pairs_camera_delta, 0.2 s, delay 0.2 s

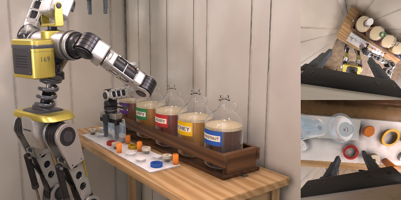R -195 179 1993, 1 98 18, 77 11 -63, 66. L -281 -470 2113, 1 98 18, 77 11 -63, 110. Base. Camera 589, -1 -98 -18

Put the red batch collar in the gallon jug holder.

R: position x=+0 y=+29 z=+5 | base forward=+0 left=+0 turn_left=+0.0
